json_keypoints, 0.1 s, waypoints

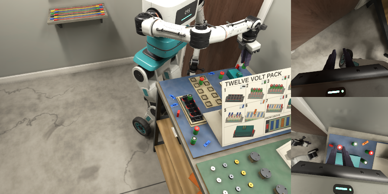R 511 114 962, 15 23 -96, 85 -53 0, 21. L 110 330 369, 0 0 -100, 57 -82 0, 30. Base. Camera 689 -947 1672, -45 50 -74, 74 67 0
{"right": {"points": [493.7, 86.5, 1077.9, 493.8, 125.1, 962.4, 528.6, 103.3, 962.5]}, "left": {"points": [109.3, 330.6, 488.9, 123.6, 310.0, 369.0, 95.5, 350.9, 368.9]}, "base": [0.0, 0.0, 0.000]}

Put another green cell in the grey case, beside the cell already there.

{"right": {"points": [480.3, 0.2, 1107.9, 483.3, 34.2, 992.5, 501.8, 26.4, 992.4]}, "left": {"points": [110.0, 330.0, 488.9, 123.6, 310.1, 368.8, 95.5, 351.0, 369.1]}}
